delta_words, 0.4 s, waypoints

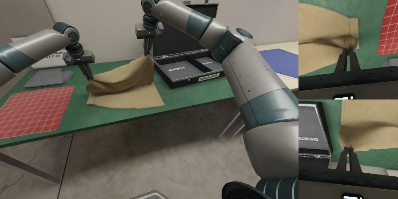R -14 262 688, -11 90 42, -97 0 -25, 9. L -356 374 589, -6 97 25, -97 0 -25, 10. Base. Head -14 43. Camera 524, 0 69 73, 100 0 0

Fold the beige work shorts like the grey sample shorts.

R left 1 up 1 away 5 tipaway 0 close 4 L left 1 away 4 tipaway 0 close 4 B497500500
